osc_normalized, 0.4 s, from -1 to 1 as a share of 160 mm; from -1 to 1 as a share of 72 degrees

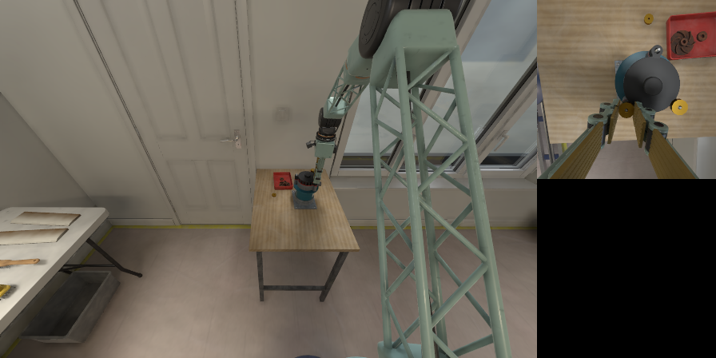R 866 -60 219, 0 0 -100, 98 -19 0, 27. Base. Camera 66 210 830, 79 0 -61, 0 -100 0

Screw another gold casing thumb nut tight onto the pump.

[0.000, 0.000, 0.000, -0.001, -0.001, -0.495, 0.79, 0.000, 0.000, 0.000]
